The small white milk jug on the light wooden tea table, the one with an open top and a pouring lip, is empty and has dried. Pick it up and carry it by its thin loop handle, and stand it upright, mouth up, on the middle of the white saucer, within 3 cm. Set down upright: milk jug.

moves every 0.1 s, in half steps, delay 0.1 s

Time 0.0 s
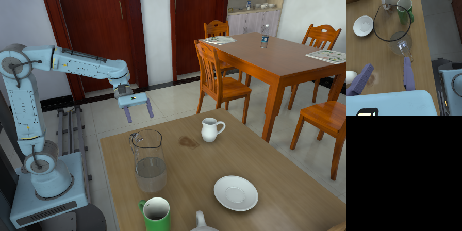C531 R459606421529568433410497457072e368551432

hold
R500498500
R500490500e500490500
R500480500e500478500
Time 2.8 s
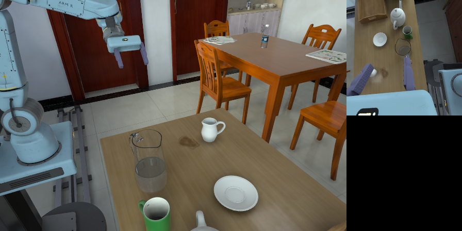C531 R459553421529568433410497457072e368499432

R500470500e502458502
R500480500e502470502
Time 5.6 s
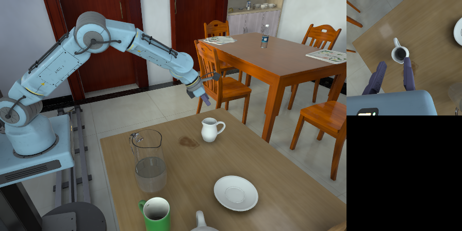C531 R535612458556583502503500400040e439533429

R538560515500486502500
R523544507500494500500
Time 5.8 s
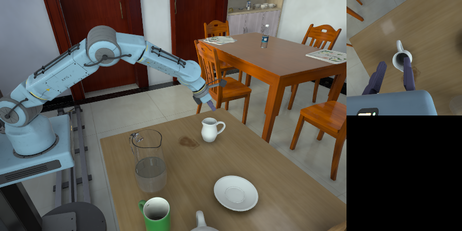C531 R541620461554584507512500401040e446543428

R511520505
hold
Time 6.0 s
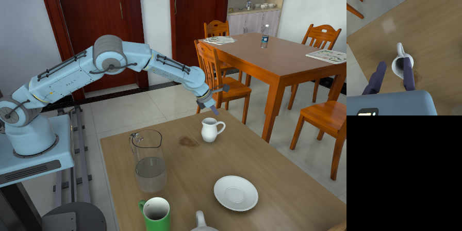C531 R544625462554584508515500401040e449548428

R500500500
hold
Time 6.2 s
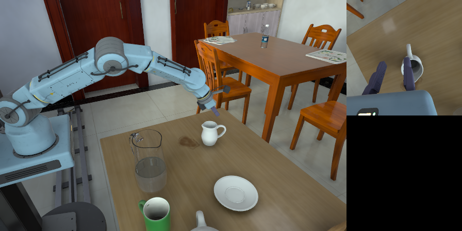C531 R544626462554584508515500401040e449549428

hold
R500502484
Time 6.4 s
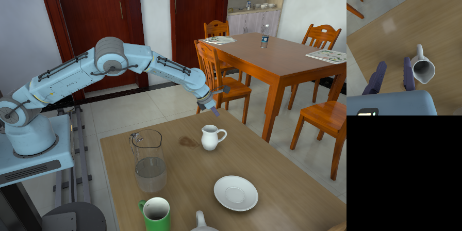C531 R544626462554584508515500401040e449549428

R497506466500502500500
R495508450502506500500
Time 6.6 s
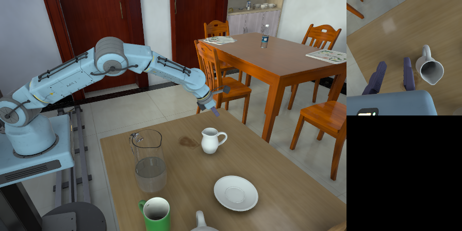C531 R544626461554584508515500401040e449549427

R497512446502508500500
R505522447500506500500
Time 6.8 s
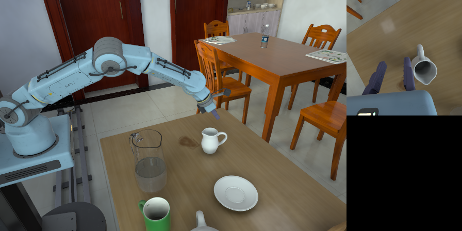C531 R544627456554584507513500401040e448548424

R515534462
R524546481500502500500
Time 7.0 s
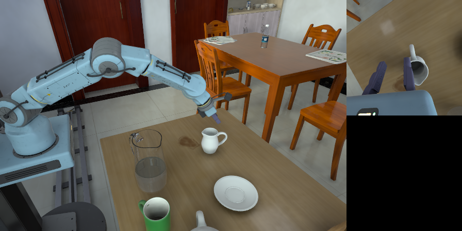C531 R544629450554584506510501401040e449549422

R530548496
R527544506
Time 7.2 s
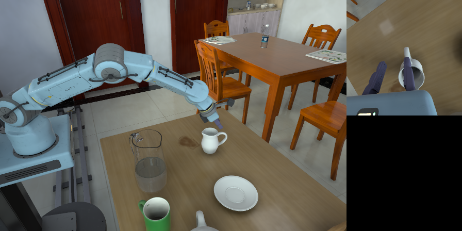C531 R547634447554584506510501400040e451553420

R523536507
R515538506
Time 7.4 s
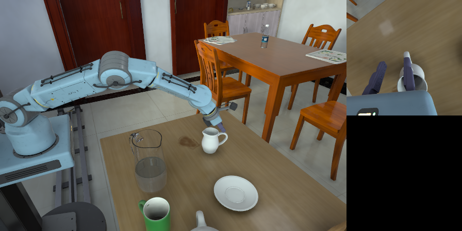C531 R550638448555583506510501400040e453559422

R509542507
R499538506
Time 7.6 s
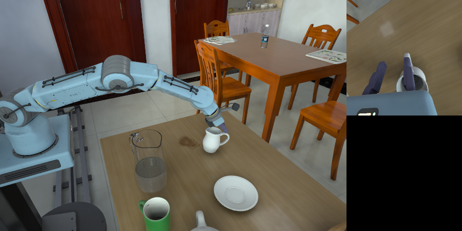C531 R553639449556582506510500400040e454562423

hold
hold
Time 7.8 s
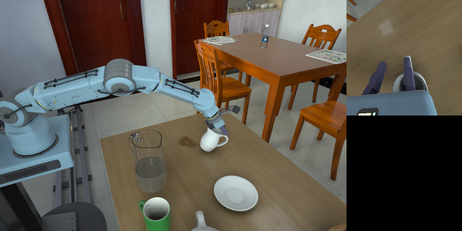C531 R553642449554584505510500400040e455565423

R496506501
R492500501
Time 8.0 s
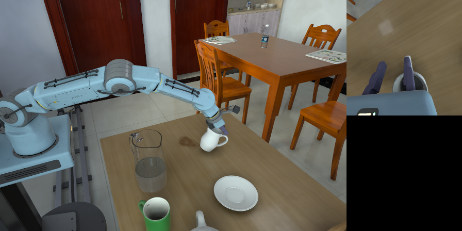C531 R553642449554584505510500400040e455565423

R488494500
R486486500
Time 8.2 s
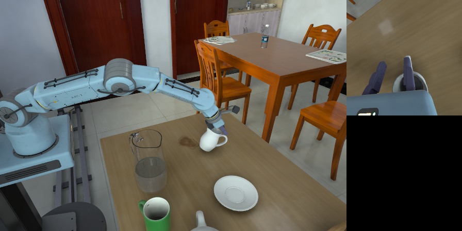C531 R552642449554584505510500400040e454564423

R484482498
R481484496
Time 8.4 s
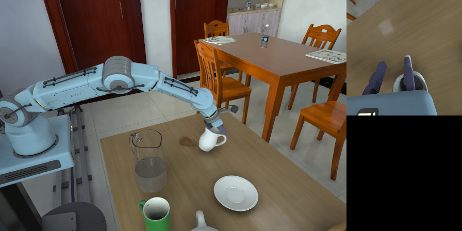C531 R550641449554584506510500400040e454561423

R479488497
R480486499
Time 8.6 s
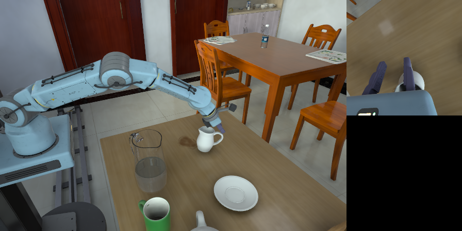C531 R549639449554584506510500400040e453558422

R482488500
R482490498
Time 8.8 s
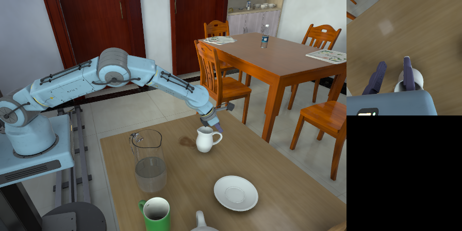C531 R546638449554584506510501400040e451555422

R482488498
R481482496
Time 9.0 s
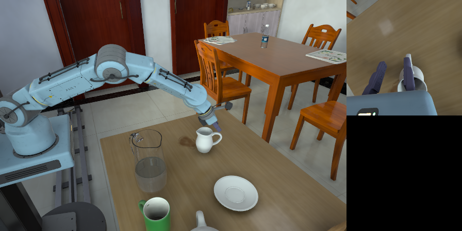C531 R544637448554584506510500400040e450552422

R483478492
R482478486
